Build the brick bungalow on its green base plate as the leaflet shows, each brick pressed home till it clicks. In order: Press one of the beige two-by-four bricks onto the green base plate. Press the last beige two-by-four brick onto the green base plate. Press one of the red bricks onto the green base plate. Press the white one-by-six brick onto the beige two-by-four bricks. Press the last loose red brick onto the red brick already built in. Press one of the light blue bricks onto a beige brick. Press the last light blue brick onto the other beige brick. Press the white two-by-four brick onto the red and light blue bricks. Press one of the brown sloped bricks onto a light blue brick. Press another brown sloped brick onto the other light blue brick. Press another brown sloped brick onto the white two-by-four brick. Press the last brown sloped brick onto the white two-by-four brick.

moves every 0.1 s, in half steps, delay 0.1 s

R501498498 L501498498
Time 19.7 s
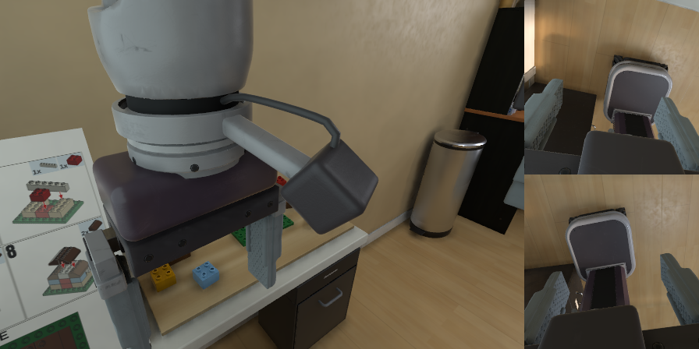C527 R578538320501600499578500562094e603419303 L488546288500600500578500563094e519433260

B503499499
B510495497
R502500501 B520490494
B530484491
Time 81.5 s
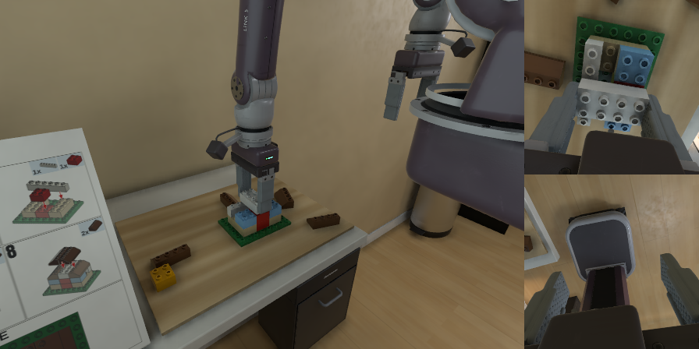C527 R580539404501600499587500550094e601419383 L495576374500600500558500419063e508452359

L503484499
hold
L502498497
hold
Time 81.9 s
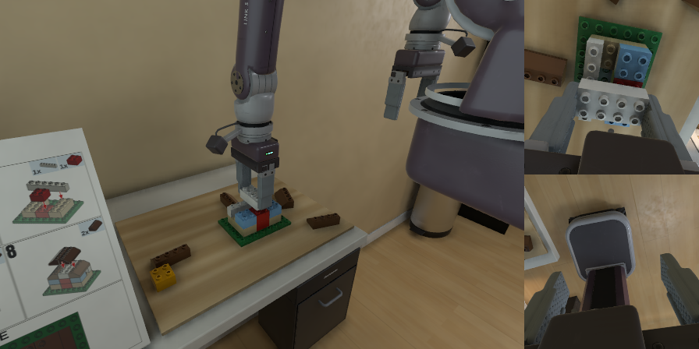C527 R580538404501600499587500550094e601418383 L495574374500600500558500419063e509451358

hold
hold
L503502499
L502506501
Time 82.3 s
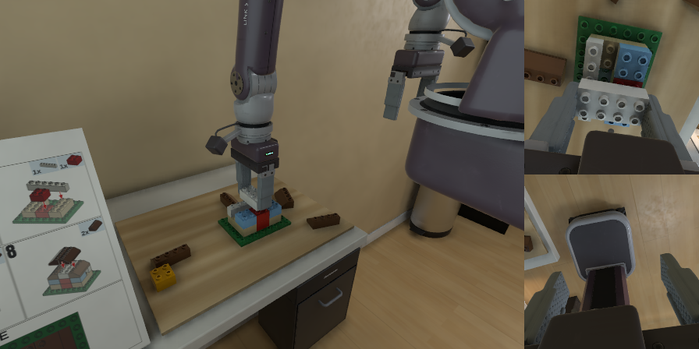C527 R580538404501600499587500550094e601418383 L495575374500600500558500419063e509451358

L500510500
L500512500
L501518498
L501522498
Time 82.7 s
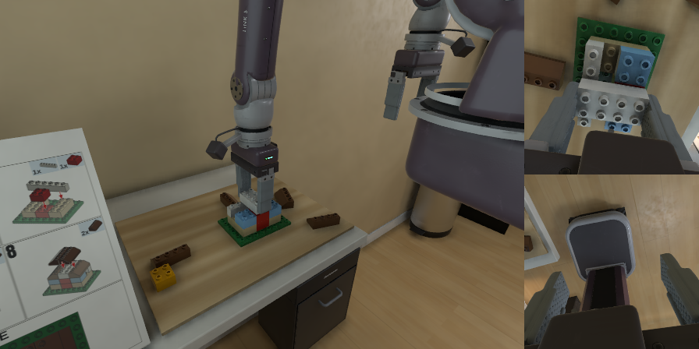C527 R580538404501600499587500550094e601418383 L495577375500600500558500419063e508453359

L501522498
hold
hold
L501508498
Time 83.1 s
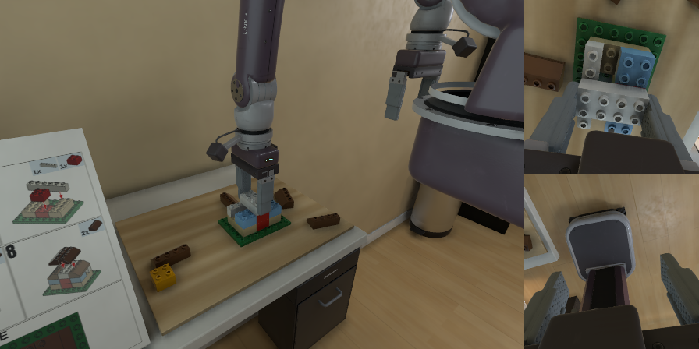C527 R580538403500600499587500550094e601419383 L495578375500600500558500419063e508454359

L501502498500500500514
L501500498500500500506
hold
hold
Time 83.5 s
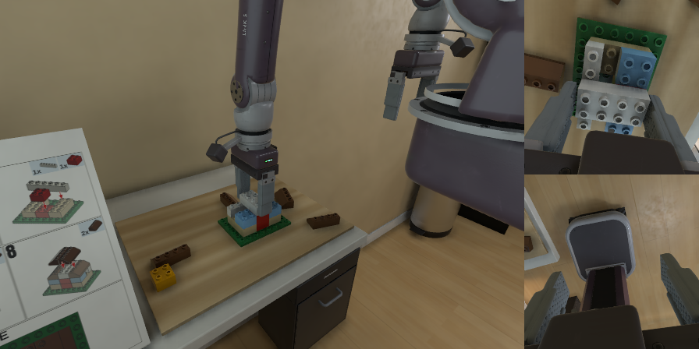C527 R580539404501600499587500550094e601419383 L495578375500600500558500419069e508454359

L504496498
hold
hold
hold
L501472498
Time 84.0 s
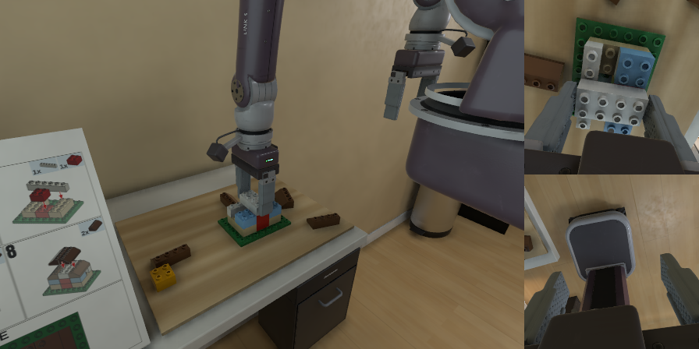C527 R580538404501600499587500550094e601418383 L495578375500600500558500419069e508454359

L504448498500496500500
L519442500500480500500
L541448502498462499509
L569464502498442499500
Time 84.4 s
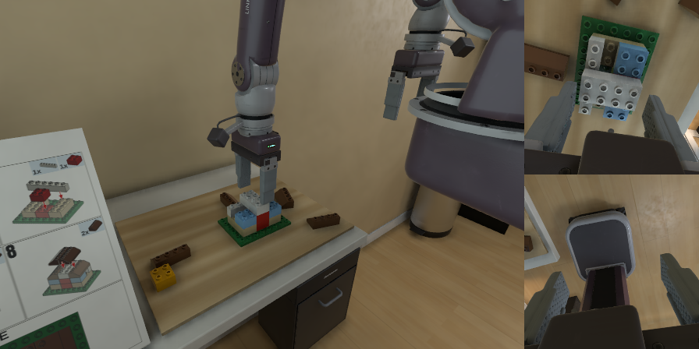C527 R580538404501600499587500550094e601418383 L497568375500600500566500425069e513444356

L591480504500426500500
L600502505500416500500
L598520504500416500500
L591538501500416500500
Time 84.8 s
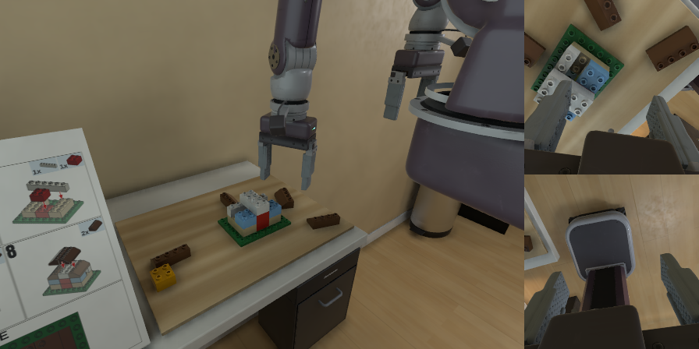C527 R580538404501600499587500550094e601419383 L516566376499600500595501470078e526442361

L576548502501420498500
L558550500501430498500
Re499500502 L539546498501448498500e523542516
Re498500503 L520534498500470500500e516536500
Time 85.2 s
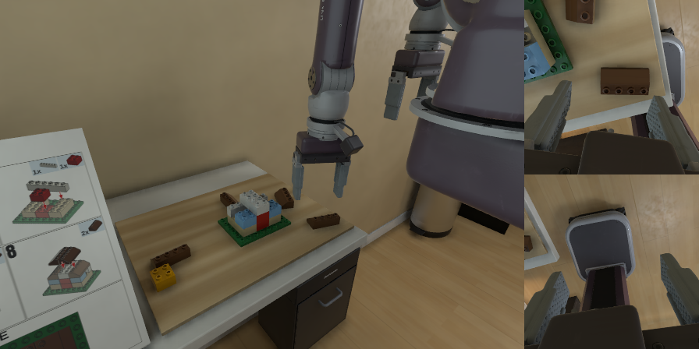C527 R580538404501600499587500550094e601418383 L530576377500600500597500523078e534451366

L510522499e510524499
L505510499e506512501
Le503506502
hold
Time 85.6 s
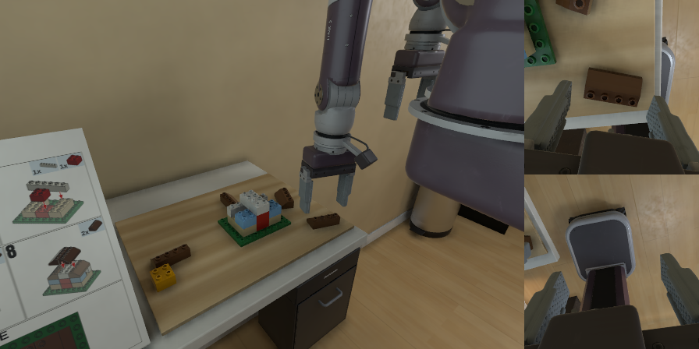C527 R580538404501600499587500550094e601418383 L532580377500600499595500531078e535454366

hold
L503518499
L504536500e498534522
L503540499500502500500e495538527
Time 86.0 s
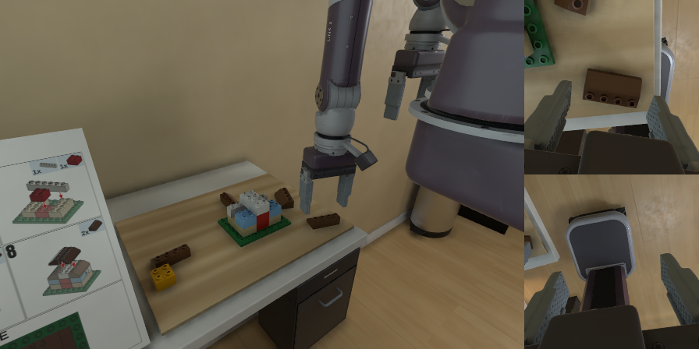C527 R580538404501600499587500550094e601418383 L532583377500600499595500531078e535458368

L502532501e494530525
Re504502498 L502518497502500501500e497518517
hold
hold
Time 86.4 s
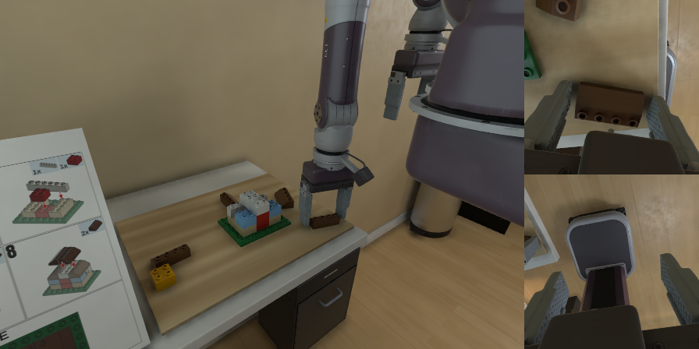C527 R580539404501600499587500550094e601419383 L532589377500600500595500530078e534462372

L500498500500500500467
hold
hold
hold
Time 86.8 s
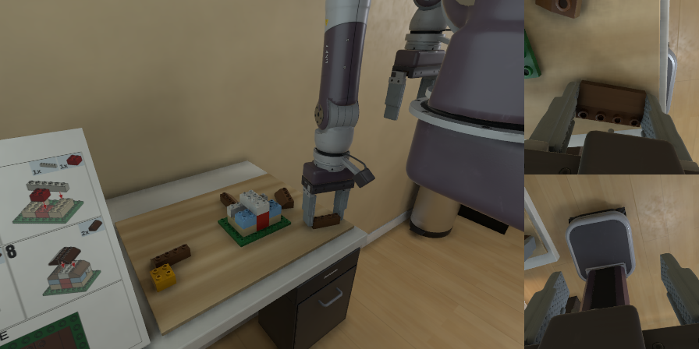C527 R580538404501600499587500550094e601419383 L532589377500600500595500530063e534462372

L501498498
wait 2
L501480498
Re499500502 L498460499500504500500e499462497
Re500500500 L496448500500520500500e494450499
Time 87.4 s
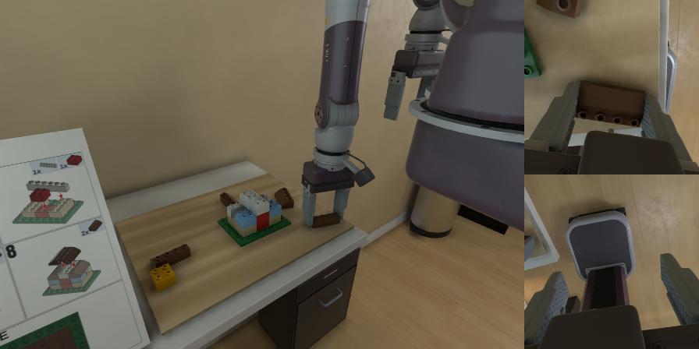C527 R580539404501600499587500550094e601418383 L532586377500600500595500530063e534458371

Re501500498 L487442499500538500500e487446499
L468440502500558500500e475444483
L450440505500574500500e468446464
L433448506499584502500e459460459
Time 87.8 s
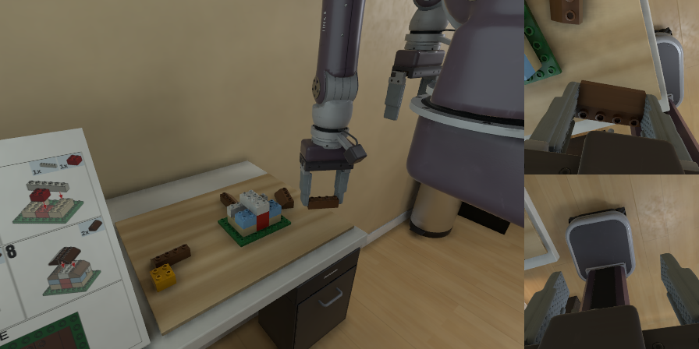C527 R580538404500600499587500550094e601419383 L528574378500600501600500498063e530446368

L425462508498586499500e454474465
L420476508498584499500
L422490509500580500500
L433500506501568503500
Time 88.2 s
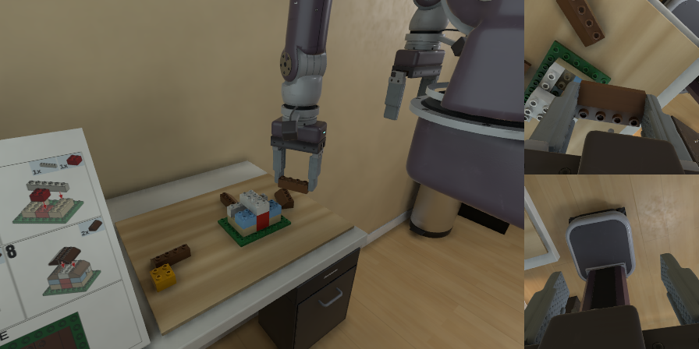C527 R580538404500600499587500550094e602419382 L512567379501600500581499441063e519443362

L450506502501552503500
L472512499499530502500
L487514499
L496510500
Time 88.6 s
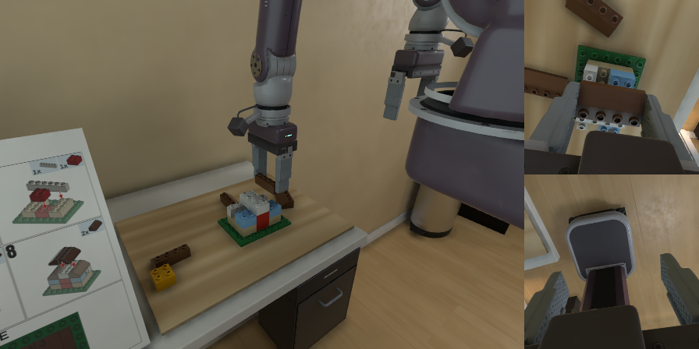C527 R580538404501600499587500550094e602419382 L503569380500600500558499419063e515446362

hold
hold
hold
L504508498
L501518498
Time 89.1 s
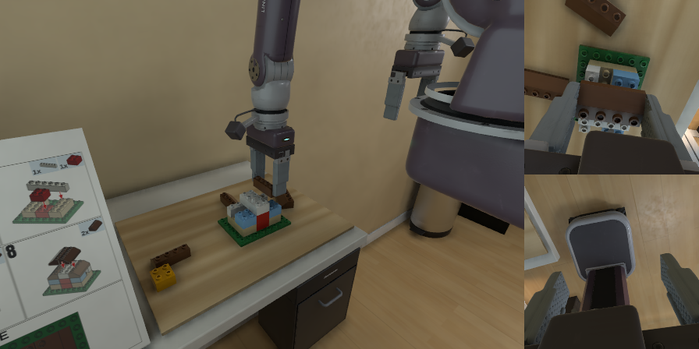C527 R580538404501600499587500550094e602419382 L502570380500600500558500419063e514447363

L498524496
L496522495
L498518496502500501500
L499514497
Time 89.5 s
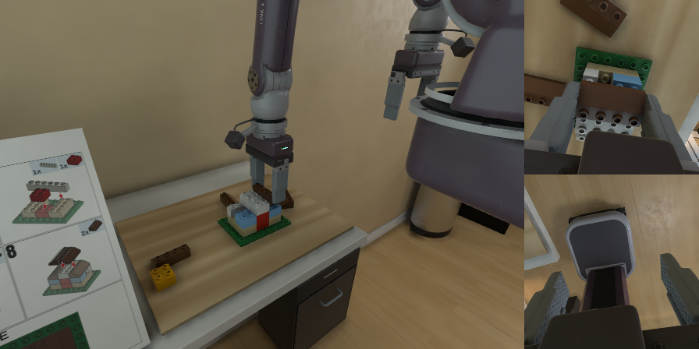C527 R580539404501600499587500550094e602419382 L502575379500600499558500419063e513452364

L499516497
L501522498
L501522498
hold
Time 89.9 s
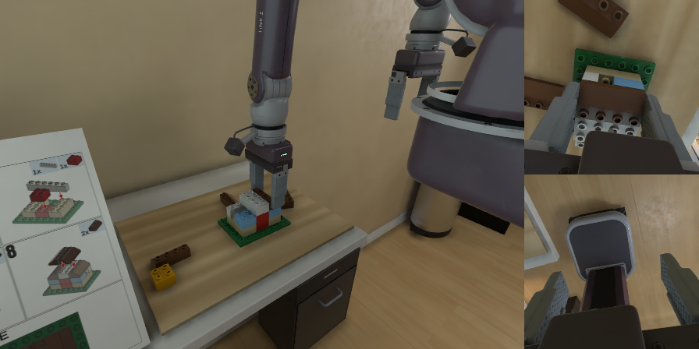C527 R580538403500600499587500550094e601419383 L502578379499600500558500419063e512453365

hold
L501508498
L501502498500500500514
L501500498500500500506
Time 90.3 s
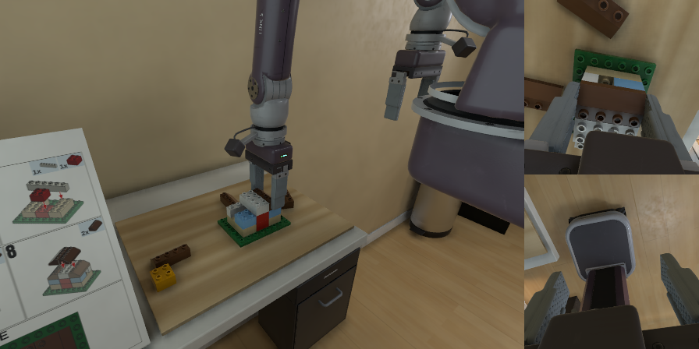C527 R580539404501600499587500550094e602419382 L502578379499600500558500419063e512453365

hold
hold
L502496497
hold
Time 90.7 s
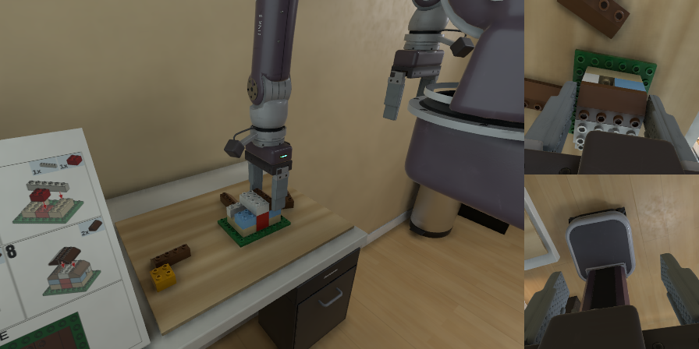C527 R580538404501600499587500550094e602419382 L502578379500600500558500419069e512453365

hold
hold
L501474498
L503448502500502500500
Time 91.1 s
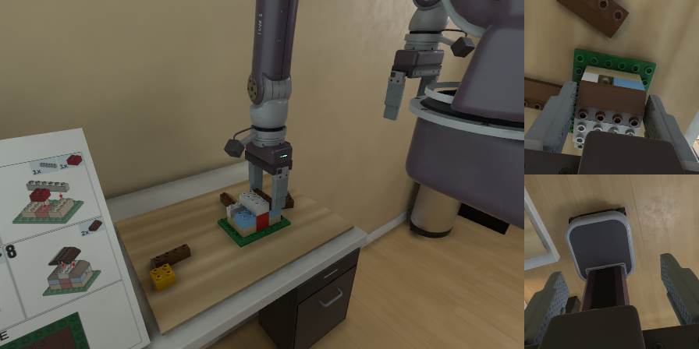C527 R580539404501600499587500550094e602419382 L501576379500600500558500419069e513452364

L514438520500512500500
L526450542500524500509
L540490562498536499500
L545532572498542499500
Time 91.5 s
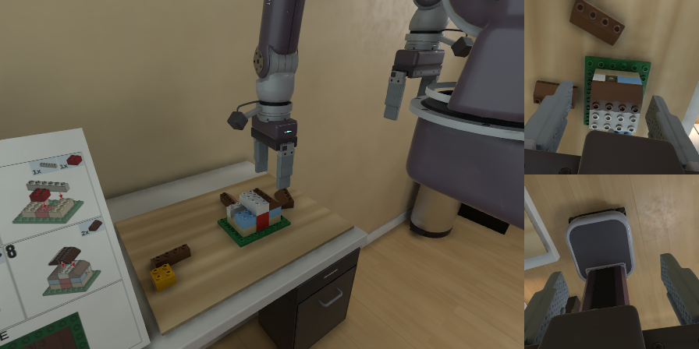C527 R580538403501600499587500550094e602419382 L506567387499600500545500411078e519446365

L535556559501540498500
L521558534503530499500
L511544513503518499500
L506526506
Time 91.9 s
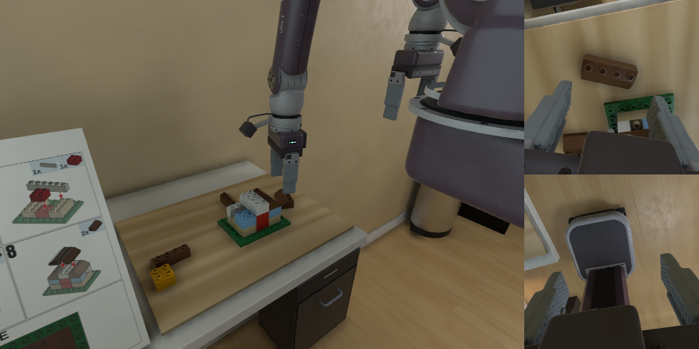C527 R580539404501600499587500550094e602419382 L511578396500600500524500403078e522457372

L503512502
hold
L501500498
hold
L501502498
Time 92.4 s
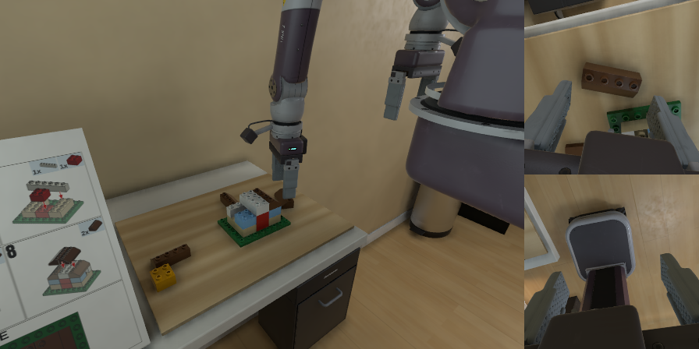C527 R580538404501600499587500550094e602419382 L512580397500600500523500403078e522458373

L500516500500502500500
L502532501500506500500
L502536501
L500532500
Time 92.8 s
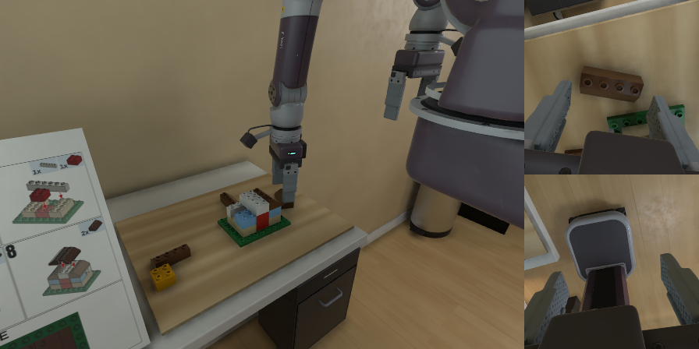C527 R580538404501600499587500550094e602419382 L512585397500600500521500402078e521463375

L501518498
hold
L501498498
L501498498500500500467
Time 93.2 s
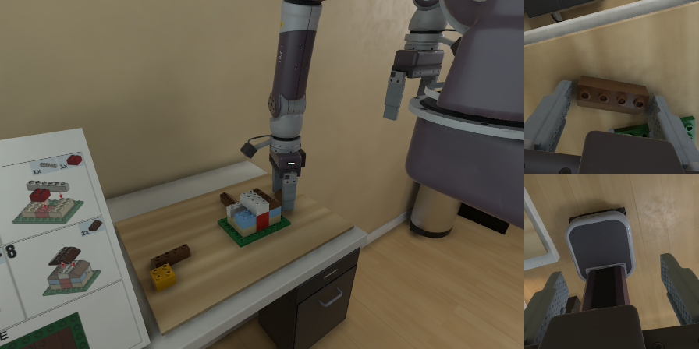C527 R580538404501600499587500550094e602419382 L512588397500600500521500402078e521466375

hold
hold
hold
hold
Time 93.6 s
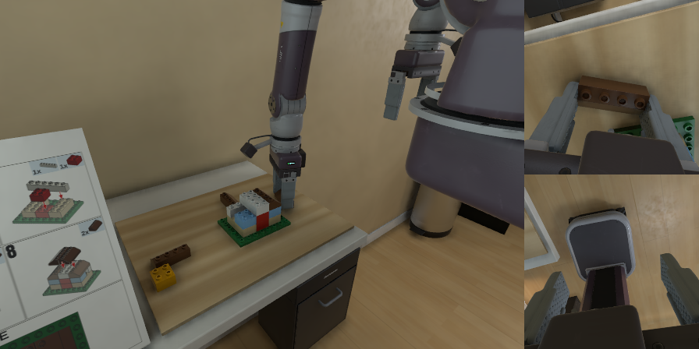C527 R580538404501600499587500550094e602419382 L512588397500600500521500402063e521466375

hold
L501474498
L499450497
L495436492500494500500
L489432484500486500500
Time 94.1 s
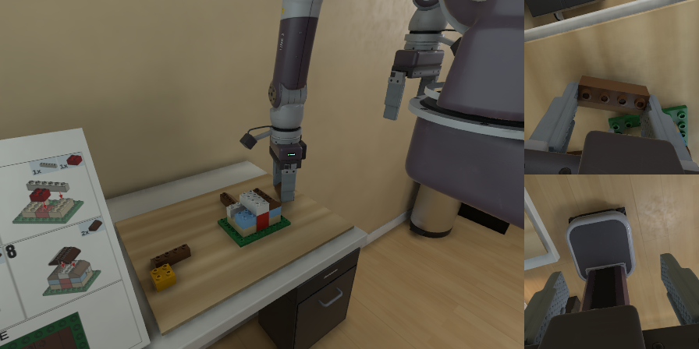C527 R580539404501600499587500550094e602419382 L511580397500600501522501402063e522458373

L472424469498480499500
L457426451497476501500
L442442434497474501500
L435462423498472499500
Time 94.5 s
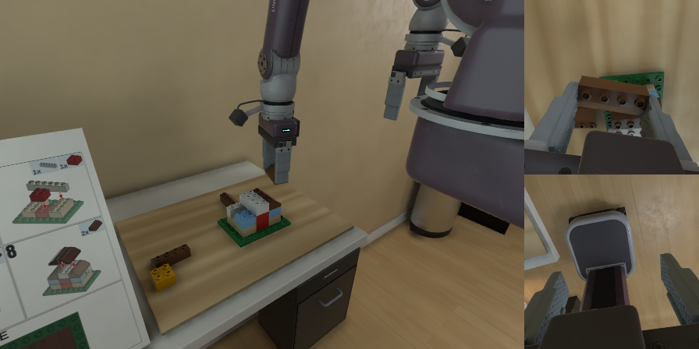C527 R580539404500600499587500550094e602419382 L503566387500600501538501407063e517445363

L435486423498472499500
L436504424499474502500
L449518438499478502500
L464522455499482502500
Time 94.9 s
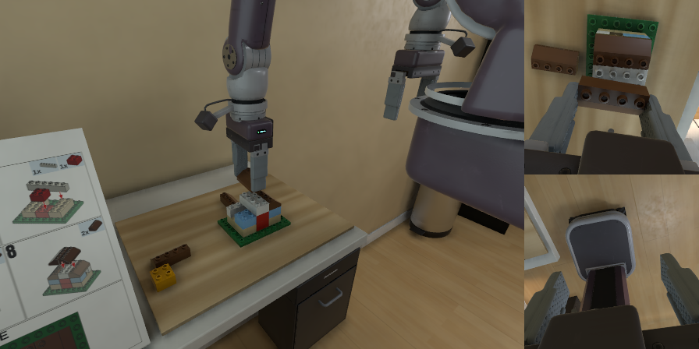C527 R580538404501600499587500550094e602419382 L490566373501600501554500416063e507443354

L479522473
L491520488
L499512495
hold
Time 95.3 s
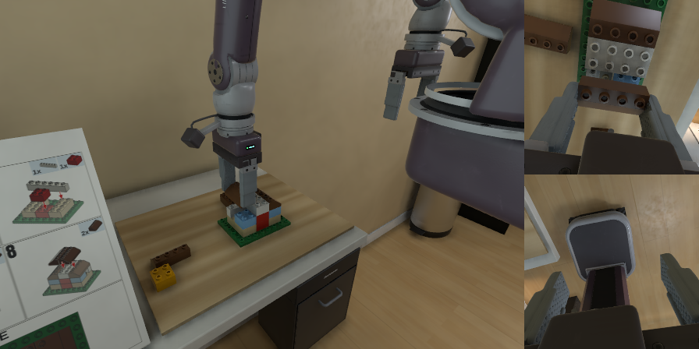C527 R580538404501600499587500550094e602419382 L487570369500600500558500418063e503447354

hold
L501508498
L501518498
L504522500
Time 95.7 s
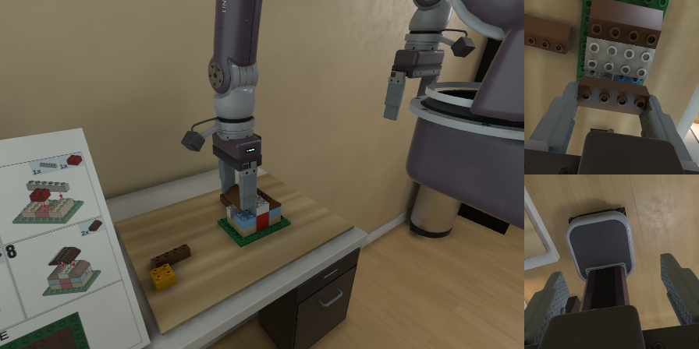C527 R580538404501600499587500550094e602419382 L487572369500600500558500418063e503449354

L508520502
L506518501
L504516500
L503518499
